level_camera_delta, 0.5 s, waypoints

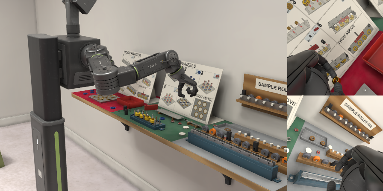R 194 416 1477, 0 100 -1, 98 0 19, 12, tips 14 22 91, 14 57 92, 6 36 62, -8 34 55, -18 33 50. L -161 521 2228, 0 100 1, -92 0 -40, 4, tips 15 -26 90, 15 -49 91, 6 -37 56, -8 -35 50, -18 -33 45. Base. Camera 640, 0 27 96, 100 -1 0

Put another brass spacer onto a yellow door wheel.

R500500500500500500500i500500500m500500500r500500500l501500500 L572520290499534500496t500498499i500502499m500500500r500500500l500500500
